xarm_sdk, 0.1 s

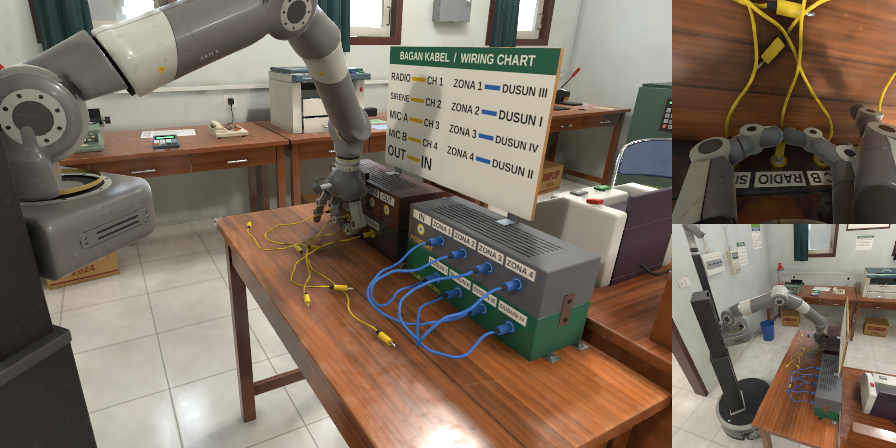R 685 -194 38, 10 8 -99, 58 80 12, 0, tips 0 -14 159, 30 95 176, 0 8 160, -30 95 177. Base. Camera -349 -600 494, 86 36 -37, 39 -92 0
arm.set_servo_cartesian([685.2, -194.3, 37.7, 173.1, 1.9, 143.9])
arm.set_gripper_position(0)
arm.move_thumb(0.0, -13.9, 158.6)
arm.move_index(30.3, 94.8, 176.5)
arm.move_middle(0.0, 8.1, 160.4)
arm.move_ring(-30.3, 94.8, 176.6)
base.move(0.0, 0.0, 0.0)

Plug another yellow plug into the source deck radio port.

arm.set_servo_cartesian([690.3, -198.0, 42.5, 173.1, 4.8, 145.4])
arm.move_thumb(0.0, -6.7, 154.3)
arm.move_index(30.3, 94.5, 176.6)
arm.move_middle(0.0, -2.9, 153.4)
arm.move_ring(-30.3, 94.7, 176.7)
base.move(0.2, 0.0, 0.0)
